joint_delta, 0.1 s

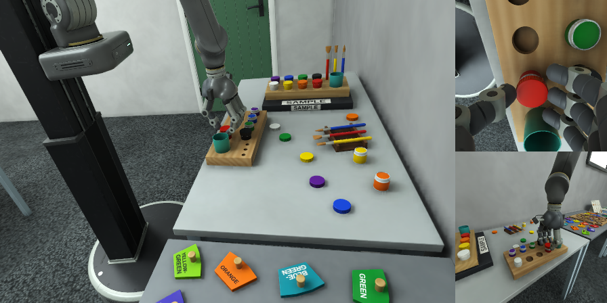R joints 23 48 13 123 -47 16 48, 472 -80 84, 0 0 -100, 91 -42 0, 36, tips 0 -30 175, 30 26 177, 0 30 178, -30 27 178. Torso joints 918. Base. Camera 549 -961 530, -8 84 -53, 99 0 -14

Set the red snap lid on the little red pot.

R492511491495499491507485t500502499i500500500m500497499r500499499
